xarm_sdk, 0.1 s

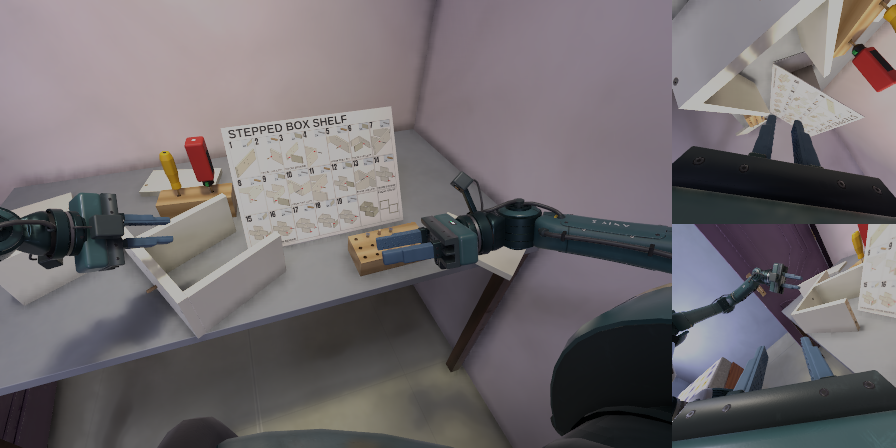R 394 -234 216, 26 95 -15, 86 -30 -41, 47. L 592 101 201, 37 -76 -54, 77 -7 63, 23. Base. Head -22 42. Camera 107 -31 578, 69 -28 -67, -37 -93 0
right.set_servo_cartesian([393.8, -233.5, 215.6, -109.3, -64.0, 2.1])
right.set_gripper_position(364)
left.set_servo_cartesian([591.9, 101.3, 201.2, 130.8, 34.0, 51.7])
left.set_gripper_position(178)
base.move(0.0, 0.0, 0.0)
head.move(-21.9, 42.0)

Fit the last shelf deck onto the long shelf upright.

right.set_servo_cartesian([391.2, -246.6, 214.6, -97.7, -48.7, -12.1])
right.set_gripper_position(337)
left.set_servo_cartesian([591.9, 101.2, 201.2, 130.8, 33.9, 51.7])
base.move(0.0, -0.1, 0.0)
